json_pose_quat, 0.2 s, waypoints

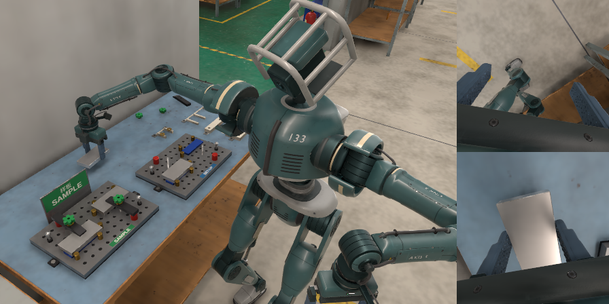R 316 -680 58, 0 0 -100, -28 96 0, 60. L 374 349 195, 0 0 -100, 72 -70 0, 110. Base. Camera 879 425 941, -63 -50 -60, -65 76 5
{"right": {"position": [0.316, -0.680, 0.058], "rotation": [0.001, 0.143, -0.990, -0.002], "gripper": 0.060}, "left": {"position": [0.374, 0.349, 0.195], "rotation": [0.000, -0.921, -0.389, 0.002], "gripper": 0.110}, "base": [0.000, 0.000, 0.000]}

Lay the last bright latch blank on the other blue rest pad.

{"right": {"position": [0.316, -0.680, 0.059], "rotation": [0.000, 0.143, -0.990, -0.002], "gripper": 0.050}, "left": {"position": [0.373, 0.349, 0.194], "rotation": [0.000, -0.922, -0.388, 0.003]}, "base": [-0.058, -0.009, -0.076]}
